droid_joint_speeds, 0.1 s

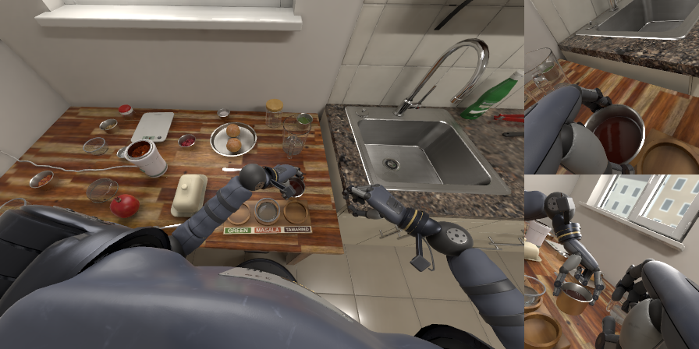R joints -14 55 -9 121 120 -37 -67, 389 -158 172, 19 63 -76, 42 64 64, 11, tips 18 28 106, 17 65 108, 7 43 74, -10 40 66, -21 39 59. L joints 4 12 -31 119 17 -69 23, 434 -1 93, 0 -34 -94, -93 34 -12, 70, tips 15 -5 124, 24 -91 125, 6 -90 125, -10 -41 57, -22 -41 52. Torso joints 822. Base. Head 17 58. Camera 116 19 659, 51 15 -85, 29 -96 0

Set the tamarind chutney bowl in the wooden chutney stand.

[-0.02, -0.01, 0.02, 0.00, 0.01, -0.01, -0.02, 0.88, 0.000, 0.000, 0.000, 0.000, 0.000, 0.000, 0.000, 0.000, 0.000, 0.000, 0.000, 0.000, 0.000, 0.000, 0.000, -0.05, 0.05, -0.36, 0.29, -0.08, -0.18, 0.15, 0.42, 0.000, 0.000, 0.000, 0.000, 0.000, 0.000, 0.000, 0.000, 0.000, 0.000, 0.000, 0.000, 0.000, 0.000, 0.000, 0.003, 0.000, 0.000, 0.00, 0.00, 0.00]
